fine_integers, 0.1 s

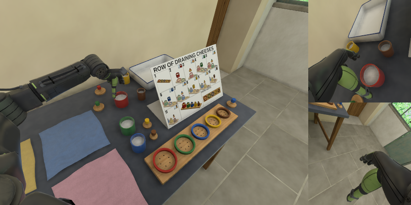R 156 -568 191, 0 0 -100, 100 0 0, 96, tips 15 -12 123, 21 106 124, 4 106 125, -13 107 122, -28 104 102. L 582 379 108, 1 0 -100, -99 -14 -1, 96, tips 15 12 123, 23 -106 124, 6 -106 125, -10 -40 66, -22 -39 60. Base. Head 18 45. Camera 98 25 576, 67 22 -71, 31 -95 0
15640,-56834,19086,-22207,-22203,-10,9600,1492,-1202,12307,2112,10564,12424,394,10632,12533,-1255,10667,12163,-2816,10435,10223,58176,37938,10772,-23764,20540,-122,9600,1512,1228,12299,2319,-10558,12427,595,-10620,12530,-1002,-3987,6608,-2165,-3938,5965,0,0,0,3149,7838

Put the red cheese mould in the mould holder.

15613,-56850,19083,-22209,-22206,-9,9600,1492,-1200,12307,2112,10562,12425,393,10631,12533,-1256,10665,12164,-2816,10434,10224,58267,37918,10423,-23758,20513,-152,9600,1507,1197,12309,2258,-10567,12423,550,-10621,12529,-1033,-3976,6637,-2098,-3894,5983,-6,5,0,3138,7836
